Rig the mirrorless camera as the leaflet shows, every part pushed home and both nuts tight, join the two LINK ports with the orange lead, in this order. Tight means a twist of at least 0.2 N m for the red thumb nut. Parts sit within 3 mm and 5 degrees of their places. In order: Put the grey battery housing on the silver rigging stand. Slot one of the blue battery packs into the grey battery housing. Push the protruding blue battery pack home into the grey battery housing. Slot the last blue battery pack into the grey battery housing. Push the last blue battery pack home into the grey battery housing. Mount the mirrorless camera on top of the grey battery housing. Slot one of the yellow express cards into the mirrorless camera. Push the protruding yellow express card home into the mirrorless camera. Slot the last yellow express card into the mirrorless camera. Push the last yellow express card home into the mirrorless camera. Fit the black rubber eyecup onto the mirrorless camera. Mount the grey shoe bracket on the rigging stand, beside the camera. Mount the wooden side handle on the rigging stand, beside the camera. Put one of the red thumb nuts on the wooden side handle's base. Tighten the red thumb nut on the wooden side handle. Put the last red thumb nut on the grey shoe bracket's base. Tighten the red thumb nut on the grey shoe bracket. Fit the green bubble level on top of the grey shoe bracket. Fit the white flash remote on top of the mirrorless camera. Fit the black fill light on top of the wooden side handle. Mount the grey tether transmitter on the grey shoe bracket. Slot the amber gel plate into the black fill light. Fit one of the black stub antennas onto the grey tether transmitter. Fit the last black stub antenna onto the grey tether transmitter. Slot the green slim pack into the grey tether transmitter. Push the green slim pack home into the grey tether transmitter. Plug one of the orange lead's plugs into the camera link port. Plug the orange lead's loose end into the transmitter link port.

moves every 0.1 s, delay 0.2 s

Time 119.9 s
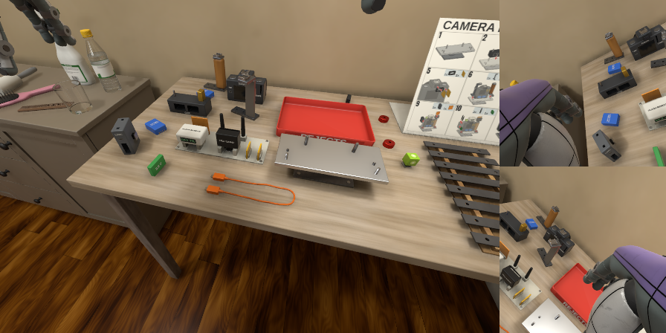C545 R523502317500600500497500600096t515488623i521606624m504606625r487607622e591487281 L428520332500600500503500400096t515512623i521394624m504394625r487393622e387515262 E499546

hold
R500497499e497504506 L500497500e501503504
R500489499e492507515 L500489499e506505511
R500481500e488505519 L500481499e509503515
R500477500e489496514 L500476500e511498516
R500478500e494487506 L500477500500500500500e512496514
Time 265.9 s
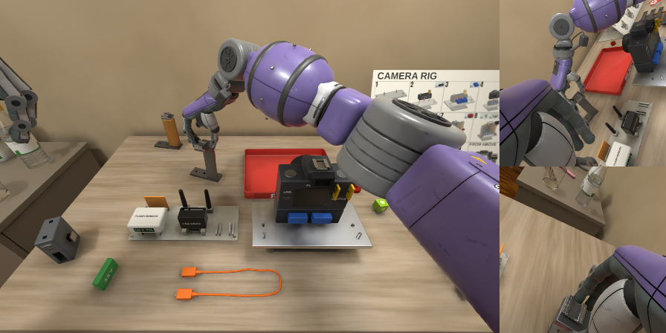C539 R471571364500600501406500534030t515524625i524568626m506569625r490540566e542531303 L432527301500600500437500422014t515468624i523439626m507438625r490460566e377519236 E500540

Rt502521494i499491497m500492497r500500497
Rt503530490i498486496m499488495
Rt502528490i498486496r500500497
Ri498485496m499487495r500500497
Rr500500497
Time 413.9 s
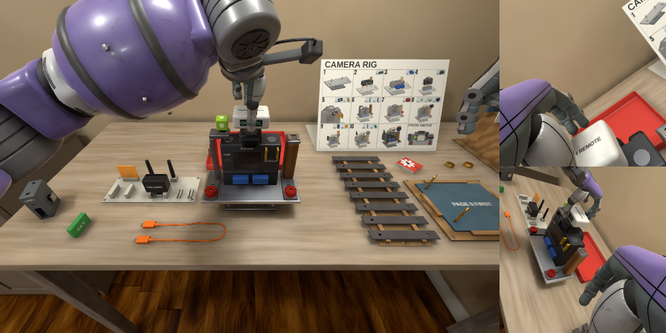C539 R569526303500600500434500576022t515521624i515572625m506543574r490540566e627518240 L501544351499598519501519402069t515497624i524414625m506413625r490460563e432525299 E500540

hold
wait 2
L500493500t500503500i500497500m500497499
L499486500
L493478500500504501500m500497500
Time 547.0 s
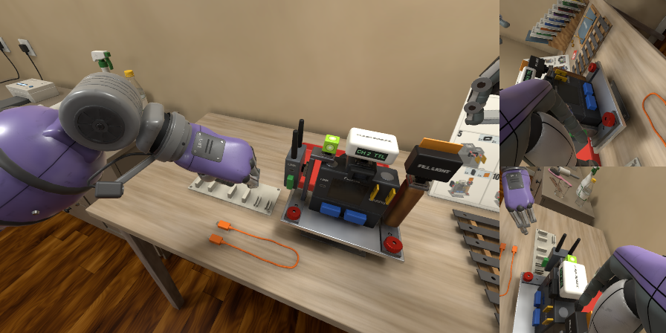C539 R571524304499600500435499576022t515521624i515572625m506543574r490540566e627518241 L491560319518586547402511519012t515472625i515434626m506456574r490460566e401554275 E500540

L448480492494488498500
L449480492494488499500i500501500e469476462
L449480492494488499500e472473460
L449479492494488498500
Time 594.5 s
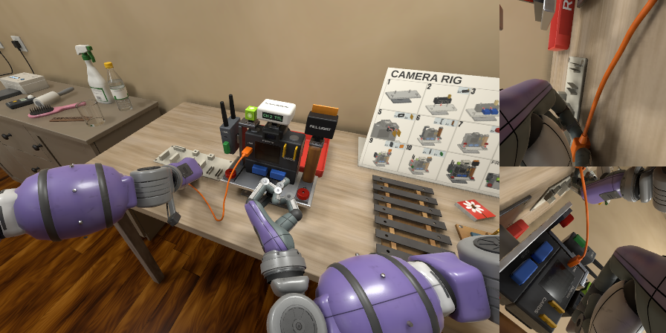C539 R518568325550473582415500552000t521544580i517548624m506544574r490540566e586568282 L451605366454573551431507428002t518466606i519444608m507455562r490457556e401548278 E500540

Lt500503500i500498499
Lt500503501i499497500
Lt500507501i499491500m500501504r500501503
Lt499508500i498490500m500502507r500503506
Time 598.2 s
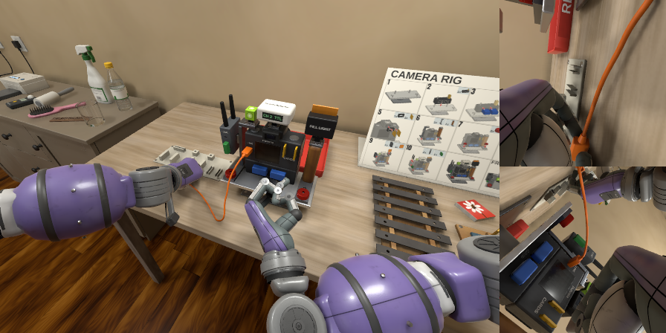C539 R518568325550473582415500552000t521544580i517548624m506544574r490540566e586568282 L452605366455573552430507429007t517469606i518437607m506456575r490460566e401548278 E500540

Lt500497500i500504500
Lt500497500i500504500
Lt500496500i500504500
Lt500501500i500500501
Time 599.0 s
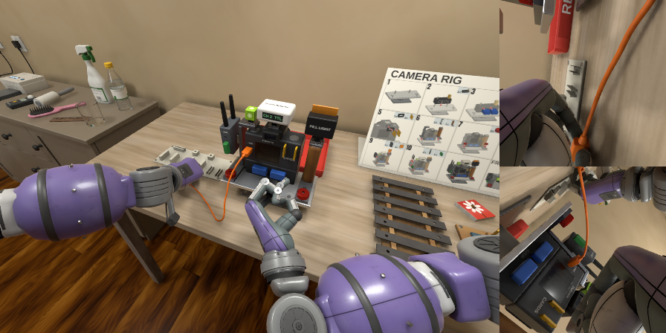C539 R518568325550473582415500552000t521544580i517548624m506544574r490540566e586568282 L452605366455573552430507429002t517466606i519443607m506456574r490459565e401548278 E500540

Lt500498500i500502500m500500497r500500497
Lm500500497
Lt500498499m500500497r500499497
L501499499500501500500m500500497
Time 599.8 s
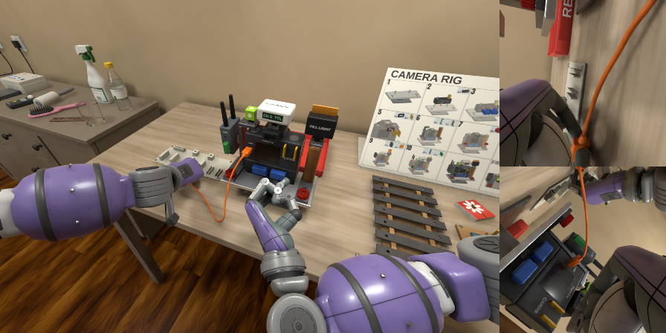C539 R518568325550473582415500552000t521544580i517548624m506544574r490540566e586568282 L453605364457573553427507432001t517466606i518443608m507456567r490458559e401547277 E500540

L519501483500511500500
L516502486500510500500e497498498
L512502491500507500500e498496500
L506501495e499499500
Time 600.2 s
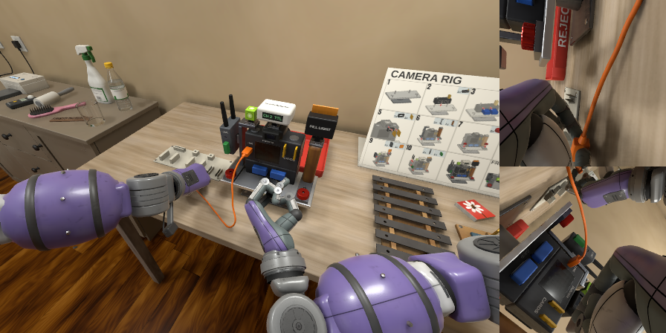C539 R518568325550473582415500552000t521544580i517548624m506544574r490540566e586568282 L461605358465573559418507443001t517466606i518443608m507456567r490458559e399547276 E500540

hold
L500501500
hold
hold
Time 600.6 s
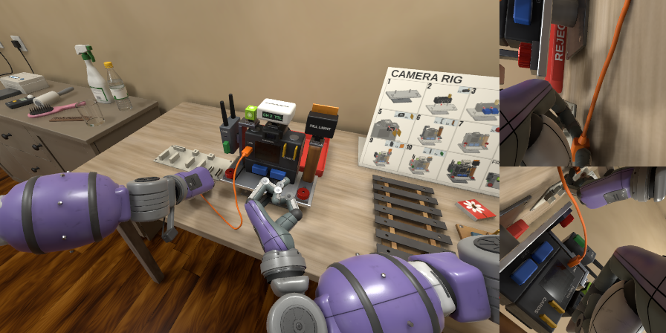C539 R518568325550473582415500552000t521544580i517548624m506544574r490540566e586568282 L462605357466572560417507445001t517466606i518443608m507456567r490458559e399547276 E500540

Lt500498499
Lt500499500i500501500
Lt500501500i500499500
Lt500501500
Lt500502500i500498500
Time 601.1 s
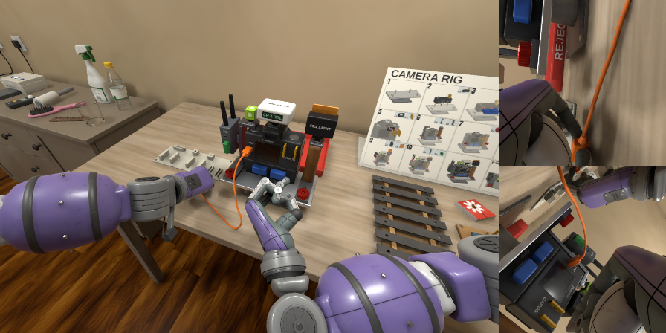C539 R518568325550473582415500552000t521544580i517548624m506544574r490540566e586568282 L462605357466573560417507445002t517466607i518443608m507456567r490458559e399547276 E500540

Lt500503500i500497500
Lt500505500i499494500m500500501r500500501
Lt500509501i499489500m500500504r500501503
Lt500506501m500500505r500501505
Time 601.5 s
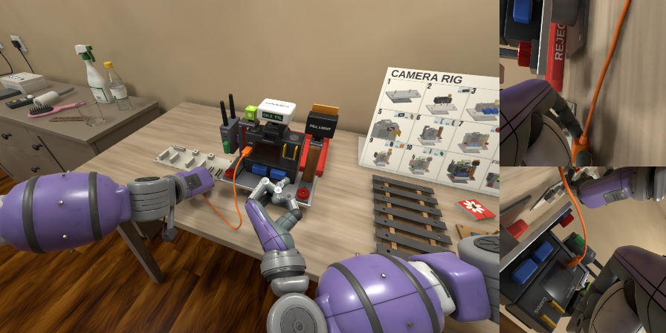C539 R518568325550473582415500552000t521544580i517548624m506544574r490540566e586568282 L462605357466573560417507445007t517470607i518439608m507456567r490458559e399547276 E500540

Lt499503499i499495499m500500505r500501505
Lt500501499m500500504
Lt500500499r500500502
hold
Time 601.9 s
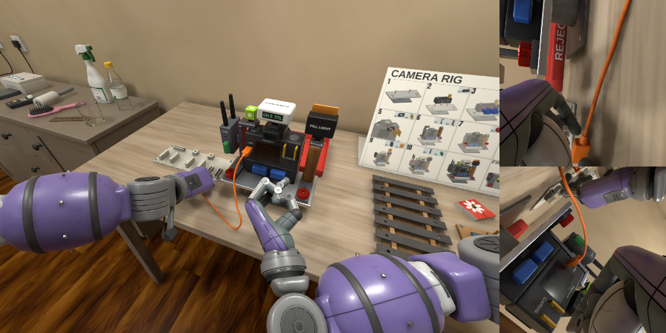C539 R518568325550473582415500552000t521544580i517548624m506544574r490540566e586568282 L462605357466573560417507445017t517476606i517431608m507457573r490460565e399547276 E500540

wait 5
L500493500t500499500i500501500
L500486500t500497499i500503499m500500498r500500498
L500480500t500499500i500501500m499500500r500501500
L500480499t500497499i500503499m500500499r500500499
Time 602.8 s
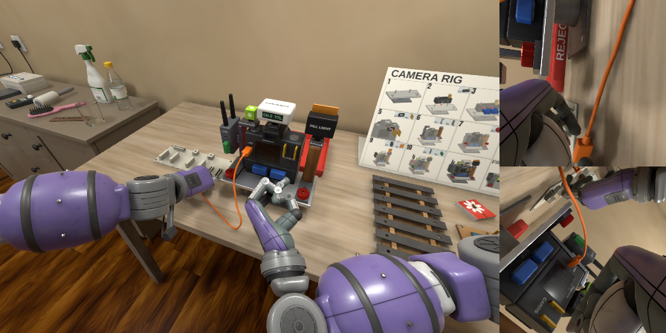C539 R518568325550473582415500552000t521544580i517548624m506544574r490540566e586568282 L462602357466573560417507445016t517475606i517432607m507457574r490460566e398545276 E500540

L500487500t500500501i500500501m500500501r500500501
L500495500t500498500i500503500m500500499r500499499
Lt500501501i500499501m500500501r500500501
hold
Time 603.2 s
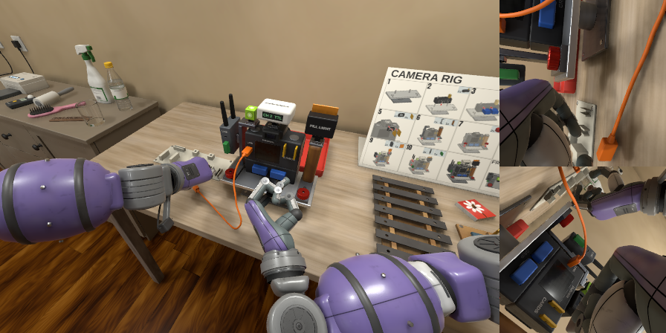C539 R518568325550473582415500552000t521544580i517548624m506544574r490540566e586568282 L462597357466573560417507445013t517473606i517433608m506457573r490460565e398542276 E500540

hold
L500503501500497499500
L500507501500494499500
L500510501500494500500
L500512501500496500500
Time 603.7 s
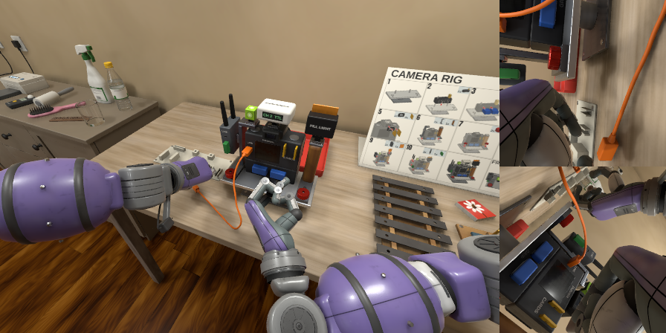C539 R518568325550473582415500552000t521544580i517548624m506544574r490540566e586568282 L462597357465573559419508442014t517474607i517433608m506457574r490460566e398544276 E500540

L499513501500498500500
L499512500e504504502
L500509500
L501506500
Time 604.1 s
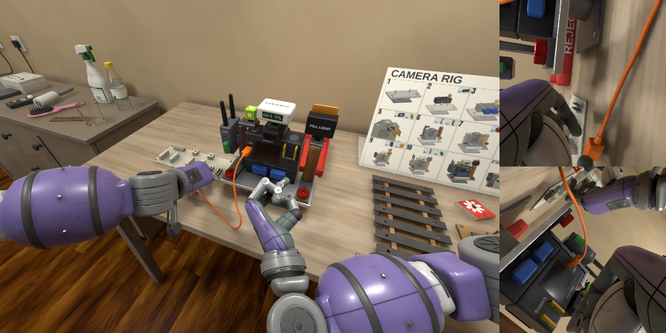C539 R518568325550473582415500552000t521544580i517548624m506544574r490540566e586568282 L462602358462573557422508438014t517474607i517433608m506457574r490460566e400547277 E500540

L500504500
hold
hold
hold
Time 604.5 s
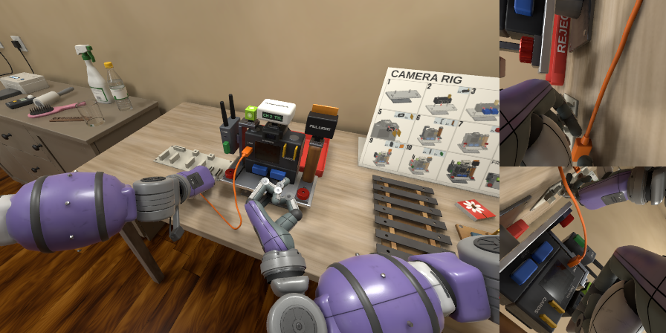C539 R518568325550473582415500552000t521544580i517548624m506544574r490540566e586568282 L462605358462573557422508438014t517474607i517433608m506457574r490460566e400547277 E500540

L500499500500499500500t500495500i500505500
hold
Li500505500
Li501505500
Li501505500
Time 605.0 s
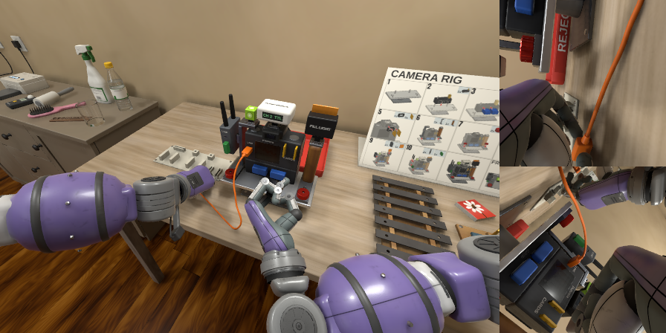C539 R518568325550473582415500552000t521544580i517548624m506544574r490540566e586568282 L462605358462573557422508438008t517469607i518437608m506457574r490460566e400547277 E500540

Lt501498500i501505500
Lt500497500i500505500
Lt500496500i500505500
Lt500499499i500501499
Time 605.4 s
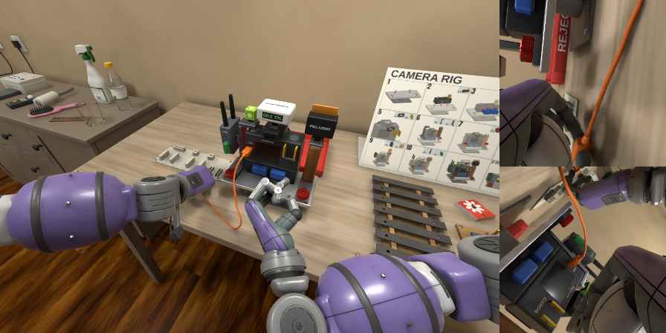C539 R518568325550473582415500552000t521544580i517548624m506544574r490540566e586568282 L462605358462573557422508438003t518467607i519443608m506457574r490460566e400547277 E500540

Lt501498498i501503497m500500499r500500499
Lt501494496i501507495m500500497r500500497
Lt501490495i502510494
Lm500500497r500500497
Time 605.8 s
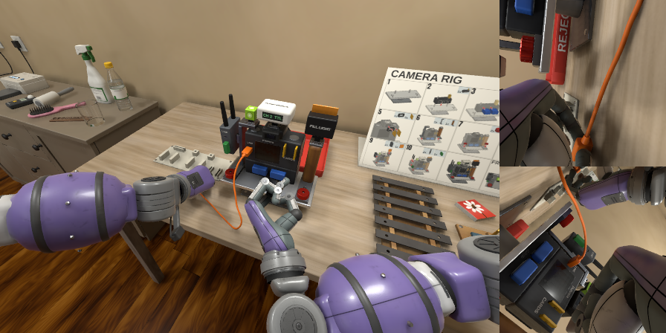C539 R518568325550473582415500552000t521544580i517548624m506544574r490540566e586568282 L462605358462573557422508438001t518466606i519444607m506457573r490460565e400547277 E500540

Lt501489495i502511495m500500497r500500497
Lm500500497
Li502511494m500500497r500500497
hold
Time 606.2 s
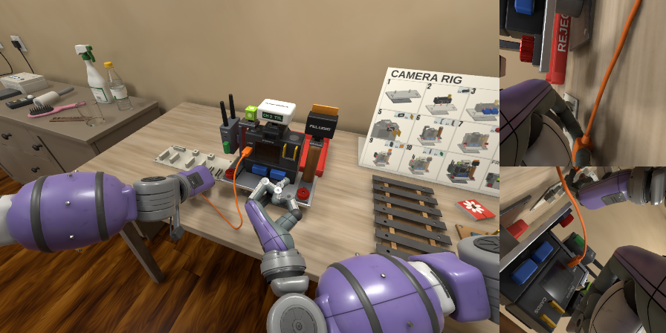C539 R518568325550473582415500552000t521544580i517548624m506544574r490540566e586568282 L462605358462573557422508438001t518466607i519444608m507456569r490460561e400547277 E500540

Lm500500497r500499497
L499500501499501501500
L497498503498501503500m500500497r500499498
L494498507496503507500
L490499512493505511500
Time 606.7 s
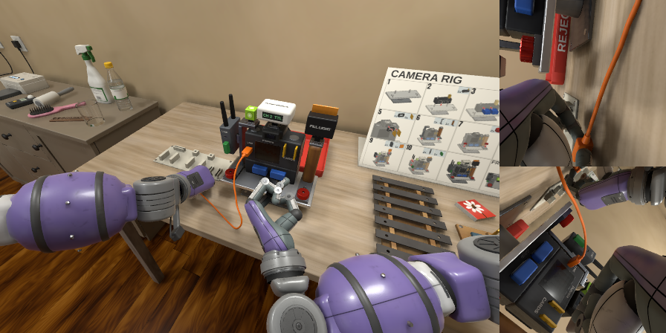C539 R518568325550473582415500552000t521544580i517548624m506544574r490540566e586568282 L461604358461573556422506438001t518466607i519444608m507456565r490459558e401547278 E500540

L487499515490506514500m500499499r500499499
L487499516489506515500
L488500514491505513500
L491501510494504509500
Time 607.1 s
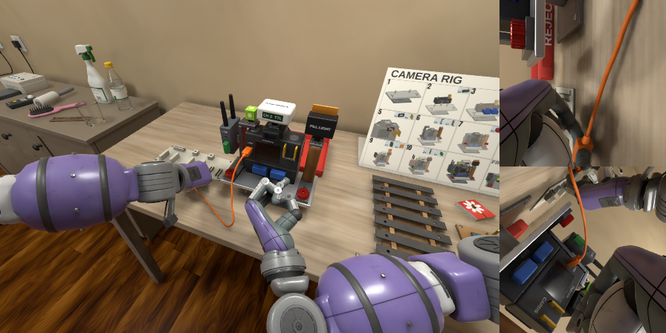C539 R518568325550473582415500552000t521544580i517548624m506544574r490540566e586568282 L457604363453572551418487444001t518466607i519444608m507456564r490458556e404539283 E500540

L495501506497502505500
hold
hold
hold
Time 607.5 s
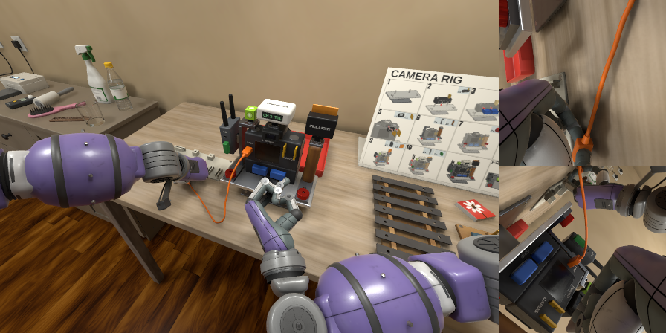C539 R518568325550473582415500552000t521544580i517548624m506544574r490540566e586568282 L453604366447570548418473450001t518466607i519444608m507455563r490458556e407536286 E500540

L501501500502500496500t500494497i501506497
L503501501504500492500t500499500i500501500
L504500502506500489500t500501500i500499500
L505499503506500489500t500502500i500498500
